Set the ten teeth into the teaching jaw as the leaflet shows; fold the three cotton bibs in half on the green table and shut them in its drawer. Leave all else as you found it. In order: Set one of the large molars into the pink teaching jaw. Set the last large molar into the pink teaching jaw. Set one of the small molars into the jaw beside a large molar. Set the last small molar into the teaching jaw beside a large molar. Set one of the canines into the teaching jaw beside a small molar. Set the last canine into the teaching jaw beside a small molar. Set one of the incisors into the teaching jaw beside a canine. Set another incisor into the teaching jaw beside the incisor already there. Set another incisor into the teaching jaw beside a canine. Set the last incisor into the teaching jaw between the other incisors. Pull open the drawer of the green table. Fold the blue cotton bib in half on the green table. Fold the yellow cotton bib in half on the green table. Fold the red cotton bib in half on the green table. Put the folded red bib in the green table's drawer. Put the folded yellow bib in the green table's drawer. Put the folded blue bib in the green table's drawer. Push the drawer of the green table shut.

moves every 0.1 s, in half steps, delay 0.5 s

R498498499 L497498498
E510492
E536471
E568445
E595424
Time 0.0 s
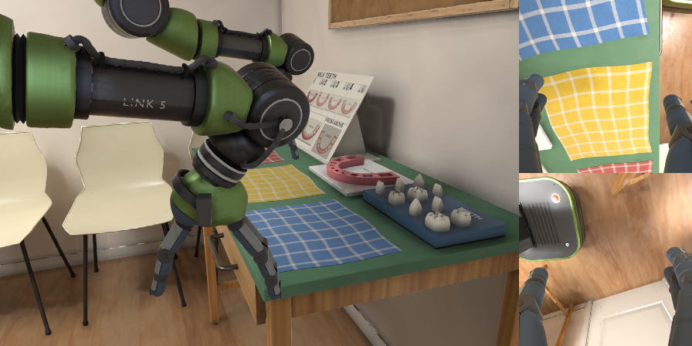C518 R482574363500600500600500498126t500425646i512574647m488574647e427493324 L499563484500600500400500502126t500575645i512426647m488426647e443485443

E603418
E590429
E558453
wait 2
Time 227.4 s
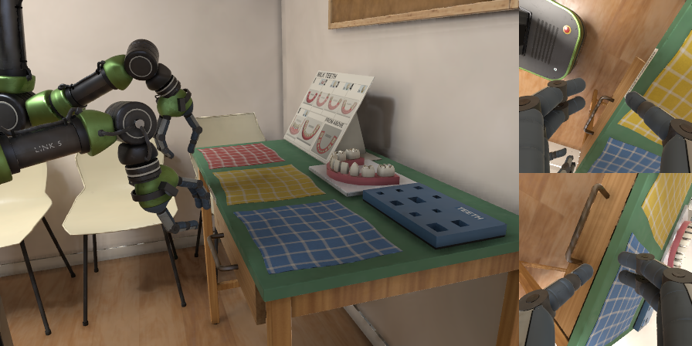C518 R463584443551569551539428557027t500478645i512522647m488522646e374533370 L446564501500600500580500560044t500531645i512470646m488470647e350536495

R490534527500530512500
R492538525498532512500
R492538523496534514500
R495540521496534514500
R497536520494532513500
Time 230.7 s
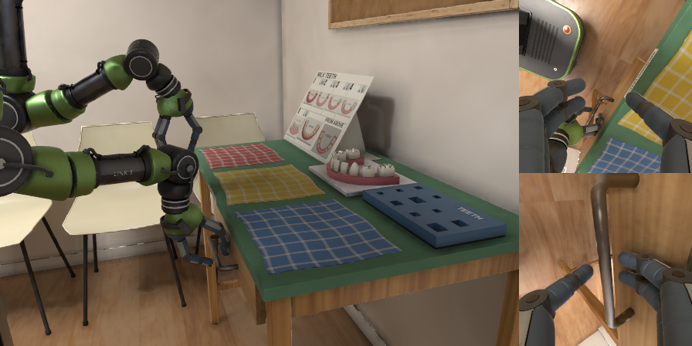C518 R469616459555582516579443523027t500478645i512522647m488522646e399537391 L446564501500600500580500560044t500531645i512470646m488470647e350536495

R498498498
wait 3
Rt500504500i500496500m500497500
Ri500495500m500496500
Rt500505500m500496500
Rt500505500i500495500m500496500
Rt500505500i500495500m500496500
Rt500505500i500495500m500496500
Rt500505500i500495500m500496500
Rt500505500i500495500m500496500
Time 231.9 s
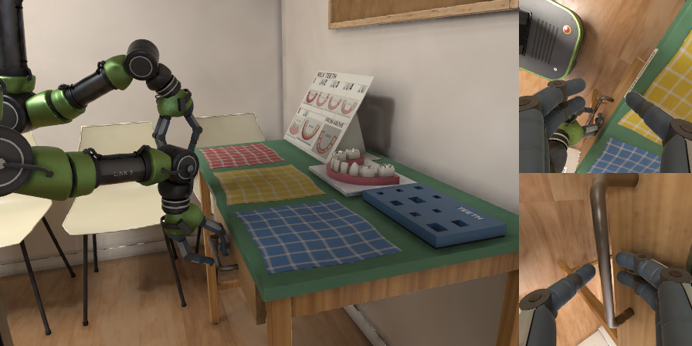C518 R469616459555582516579443523021t500481645i512519646m488519646e399537391 L446564501500600500580500560044t500531645i512470646m488470647e350536495

Rt500505500i500495500m500496500
Rt500505500i500495500m500496500
Rt500505500i500495500m500496500
Rt500501500i500495500m500496500
Rt500499500m500495500
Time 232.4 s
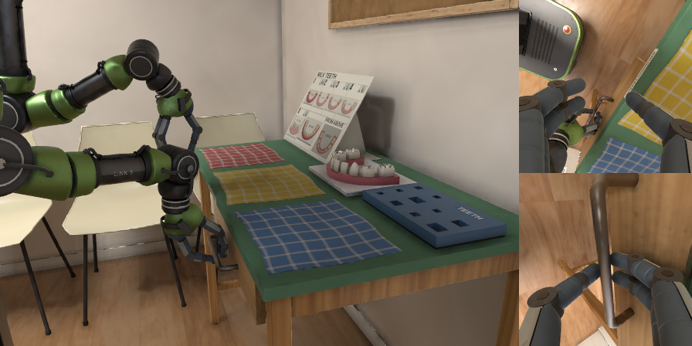C518 R469616459555582516579443523009t500487645i512513647m488514646e399537391 L446564501500600500580500560044t500531645i512470646m488470647e350536495

Ri500500499m500495500
Rt500510496i500494497m500495498
Rt500518491i500488493m500490494
Rt500523487i500482491m500486491
Rt500520488m500486492
Rt500518490
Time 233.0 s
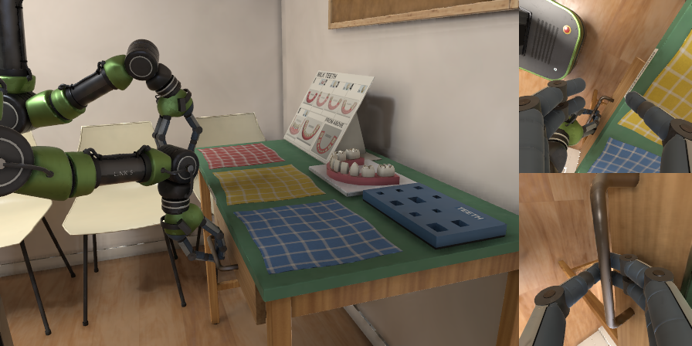C518 R469616459555582516579443523000t500491646i512506647m488507647e399537391 L446564501500600500580500560044t500531645i512470646m488470647e350536495

hold
hold
R492494497
R486494496
R479494493
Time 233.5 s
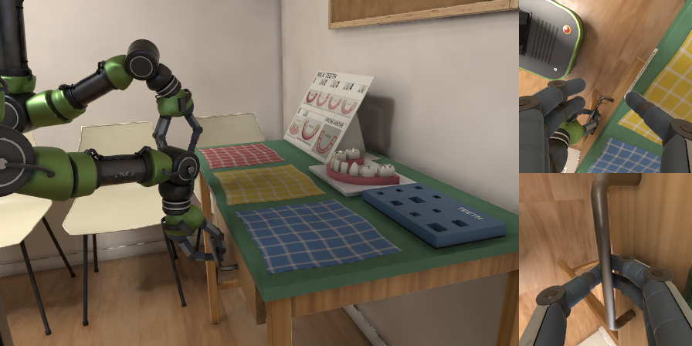C518 R470617459554582516579443523000t500496644i512503645m488504645e399537391 L446564501500600500580500560044t500531645i512470646m488470647e350536495

R471492492
R461492488
R453492487
R453494487
R455494487
R455494487
R455494487
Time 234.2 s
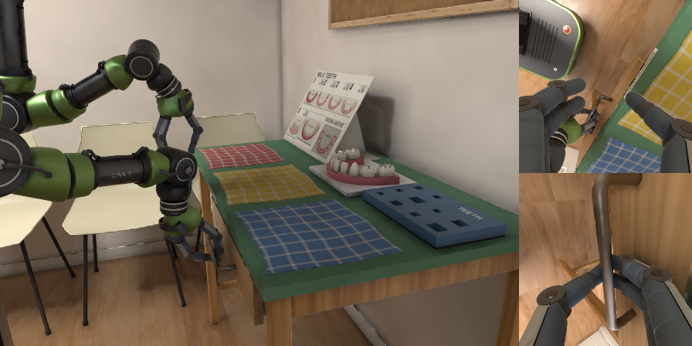C518 R468617458555582516579443523000t500497644i512504646m488505645e398537390 L446564501500600500580500560044t500531645i512470646m488470647e350536495

R455494487
R455494487
R459494488
R465494489
R471494492
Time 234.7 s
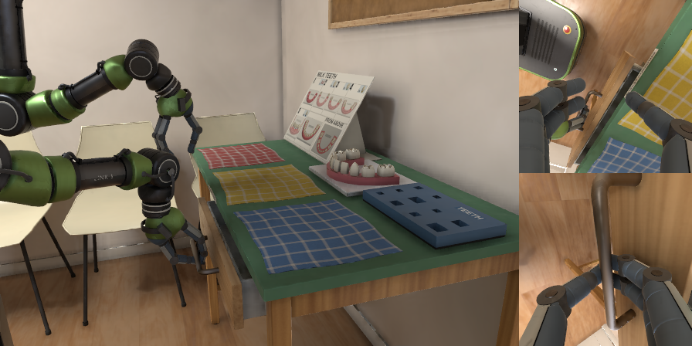C518 R459617456555582515579443523000t500497644i512503646m488504645e394537384 L446564501500600500580500560044t500531645i512470646m488470647e350536495

R477494492
hold
hold
hold
hold
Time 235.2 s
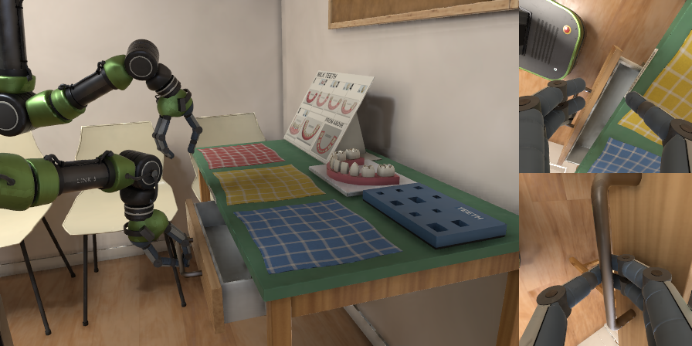C518 R450617453555582516579443523000t500497644i512503646m488504645e391537378 L446564501500600500580500560044t500531645i512470646m488470647e350536495

R490494497
R483494493i500484491m500488494
R473494492
R465494489
R457494487
R450494484
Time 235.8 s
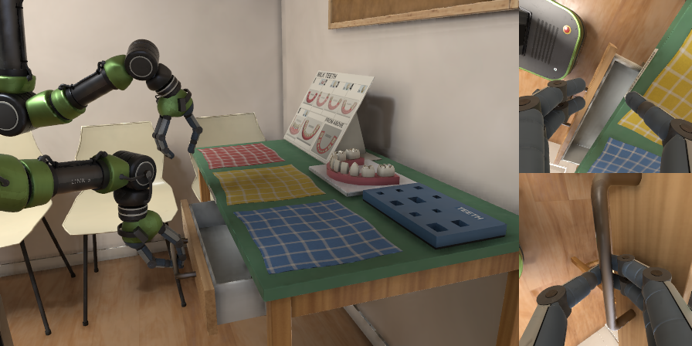C518 R448617453555582516579443523000t500497644i512503646m488504645e390536376 L446564501500600500580500560044t500531645i512470646m488470647e350536495

R446494484
R444494483
R444494481
R444494481
R444494481
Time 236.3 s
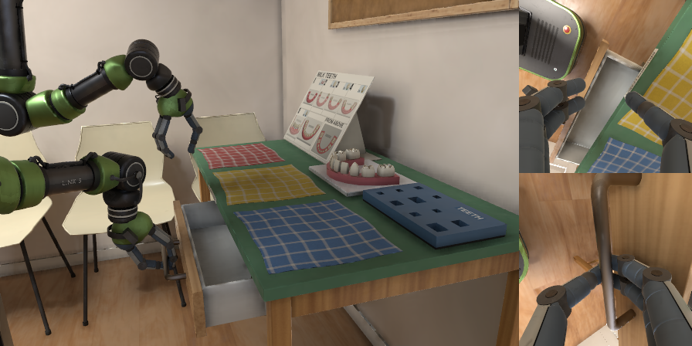C518 R442617451555582515579443523000t500497644i512503645m488504645e389536373 L446564501500600500580500560044t500531645i512470646m488470647e350536495

R444494483
R444494483
R444494481
R444494481
R444496481
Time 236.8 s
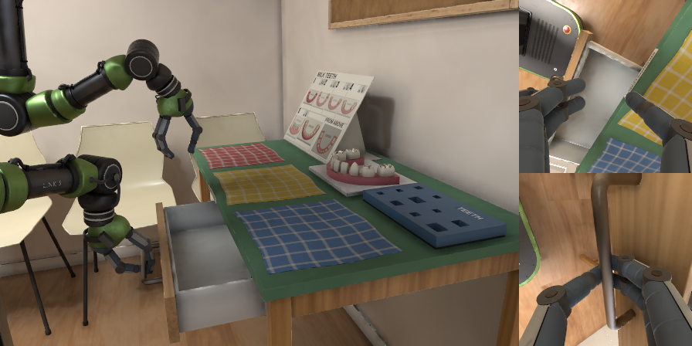C518 R432617448555582516579443523000t500497644i512503645m488504645e390534366 L446564501500600500580500560044t500531645i512470646m488470647e350536495

R444496481
R444496481
R450494484
R456494485
R465496489
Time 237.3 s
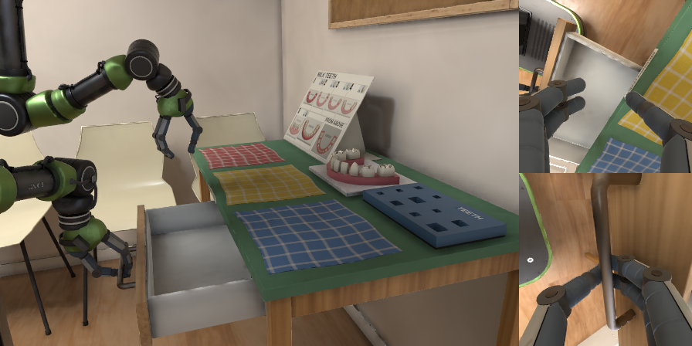C518 R420617445555582516579443523000t500497644i512503645m488504645e393533360 L446564501500600500580500560044t500531645i512470646m488470647e350536495

R473496490
R483494493
Ri500483491m500489495
hold
hold
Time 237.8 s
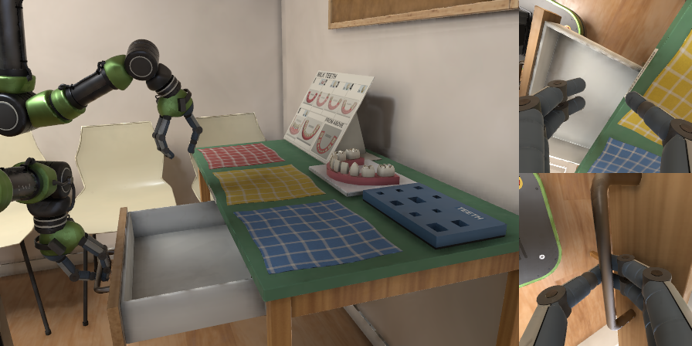C518 R409617442555582516579443523000t500497644i512503645m488504645e400532357 L446564501500600500580500560044t500531645i512470646m488470647e350536495

Rt500509496i500491496m500495498
Rt500501500i500500501m500500499
Rt500499500i500502500m500501500
R496496497t500498499i500502499m500503499
Rt500497499i500503499m500503500
Rt500491500i500509500m500509500
Rt500483501i500516500m500517501
Ri500517500m500516501
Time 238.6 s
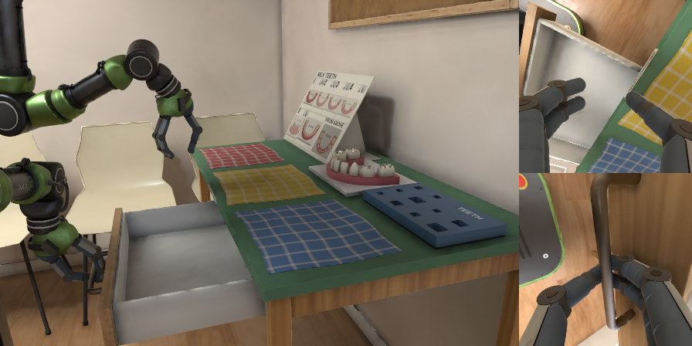C518 R407617441555582516579443523000t500496644i512503646m488504645e402531356 L446564501500600500580500560044t500531645i512470646m488470647e350536495

Rt500491501i500510501m500508501
Ri500503501
hold
Ri500499500
hold
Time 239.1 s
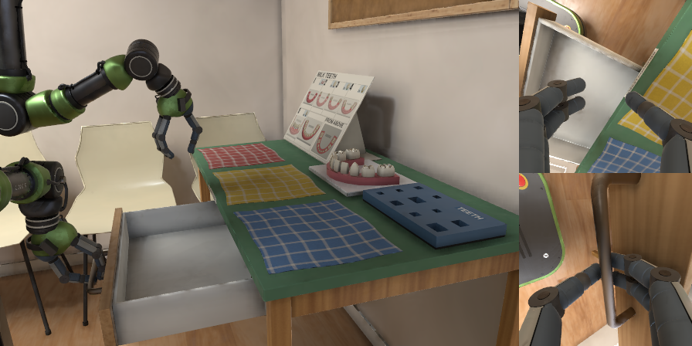C518 R407616441555582516579443523009t500487645i512512646m488513645e402531356 L446564501500600500580500560044t500531645i512470646m488470647e350536495

hold
R496494499
R492488497
R486480496
R481474493
R475464492
R471460492
R473460492
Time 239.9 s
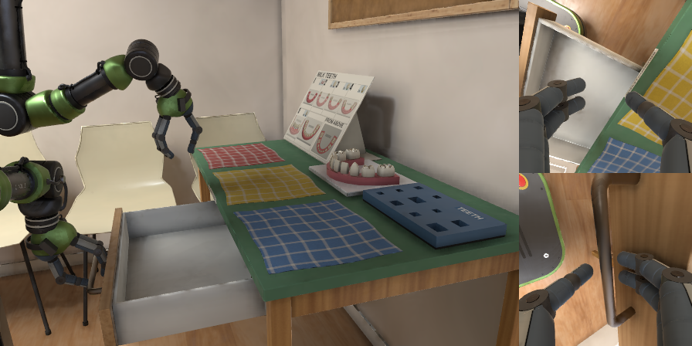C518 R406616441555582516579443523027t500478646i512521647m488522646e402531356 L446564501500600500580500560044t500531645i512470646m488470647e350536495

R477466492
R481472495
R486480496
R492488499
hold
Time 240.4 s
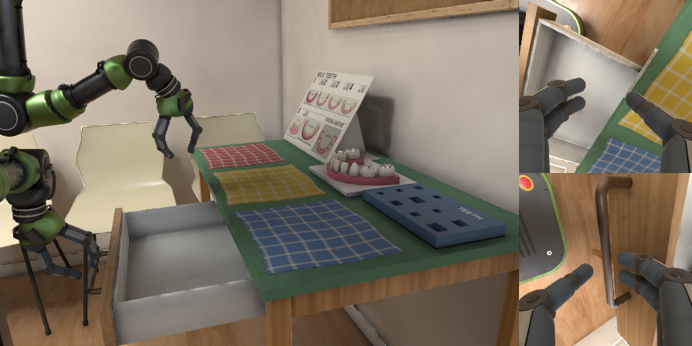C518 R402609439555582516579443523027t500478646i512521647m488522646e406530354 L446564501500600500580500560044t500531645i512470646m488470647e350536495

hold
R498500500
hold
Rt500496500i500504500m500504500
R500496498500502500500t500491500i500509500m500508500 L500500500500494500500
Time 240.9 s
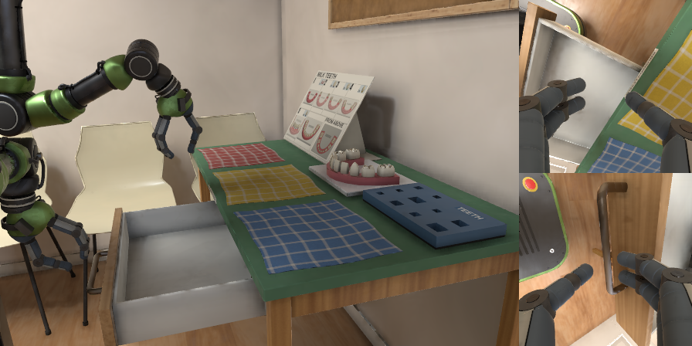C518 R399604438555582516579443523027t500478646i512521647m488522646e409530354 L446564501500600500580500560044t500531645i512470646m488470647e350536495

R503490494t500492500m500508500 L502500498500488500500
R507484491500506500500 L506500499500480498500
R510478487500506500500 L510500498500474498500
R512472486500508500500 L513502496500466498500
R515468484500510502500 L513502496501460496500
R517466482500512502500 L515502496499456494500
R517464482500512502500 L515502496499456492500
R519466483500512500500 L515504496498456490500
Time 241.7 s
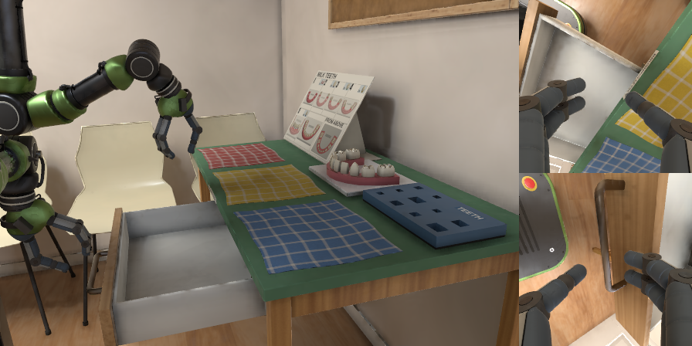C518 R399603438555582515579443522042t500470646i512529647m488529646e409530353 L446564501500600500576500564044t500531645i512470646m488470647e352536496

R521466481500512500500 L515502496498458488500
R525470482500514502500 L513504496496458485500
R527472482500514502500 L513502496496460483500
R531474482499514504500 L510502498495460481500
R533476483499514504500 L510502498495462479500
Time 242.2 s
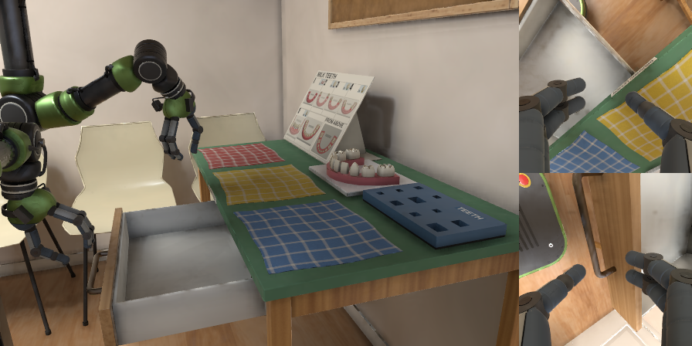C518 R403596434554583511582445516044t500469646i512530647m488530646e408528348 L450564500504600500554498584044t500531645i512470646m488470647e357537496

R535480483501514504500 L510502498493462477500
R535482483502514502500 L510504498491462476500
R537484483502514502500 L510504498489464476500
R537486483502514502500 L509504497489464476500
R539486484501514504500 L509502497490464474500
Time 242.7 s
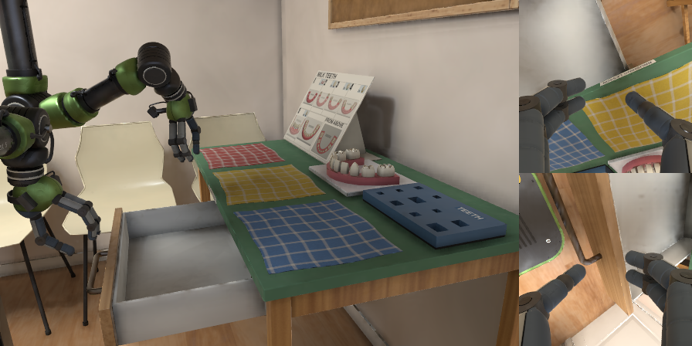C518 R408590430554584506584446508044t500469646i512530647m488530646e402525343 L453565499514599500527496596044t500531645i512470646m488470647e359537496

R539488486501514504500 L509502497488464474500
R539488486502514502500 L510502498486462476500
R539490486504514503500 L510504498483462477500
R541490486504514501500 L511504496481462479500
R541492484504514501500 L511504496481464479500
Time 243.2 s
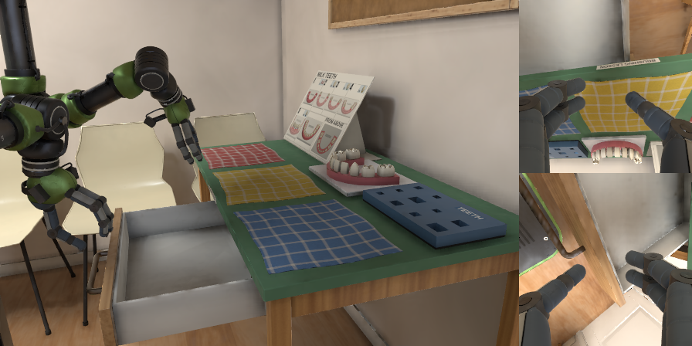C518 R416586426551586501586449499044t500469646i512530647m488530646e389524340 L456566499531595501498500600044t500531645i512470646m488470647e358537496

R541492486504512501500 L511502496481464481500
R541492486504512501500 L512502498479462481500
R541492486504512501500 L513502496478462483500
R541492484504514501500 L513504496476464484500
R541492484504514499500 L513504496476466486500
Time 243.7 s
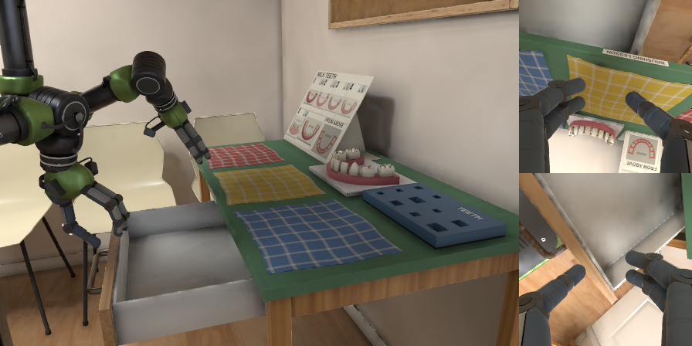C518 R425583422548588497587452487044t500469646i512530647m488530646e375524345 L459567498549587503468515594044t500531645i512470646m488470647e356537497

R541492486506514499500 L513502496476468486500
R541492486507512497500 L515502494475468488500
R539492486504512499500 L515502494474470488500
R539492484505512497500 L515502494473472490500
R541492486505512497500 L513502494475474490500
